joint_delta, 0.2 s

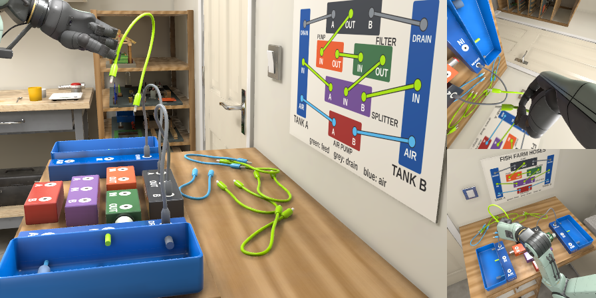R joints -40 18 142 -24 -94 -72, 552 223 304, 82 -41 -39, 40 91 -11, 0, tips 23 47 129, 25 64 132, 8 54 76, -14 52 67. Torso joints 699. Base. Camera 532 -835 371, 22 94 -25, 97 -23 0

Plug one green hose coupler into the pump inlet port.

R551505512624479472500t504524483i506475480m500500500r500500500 B500500500
